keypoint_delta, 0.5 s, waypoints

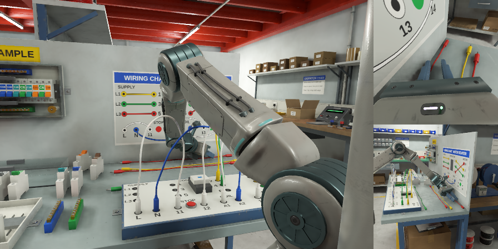R 99 272 959, 63 47 62, 71 -1 -71, 27. Base. Camera 292, 0 14 99, 100 -2 0

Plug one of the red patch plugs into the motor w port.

R503508496498502502504501495
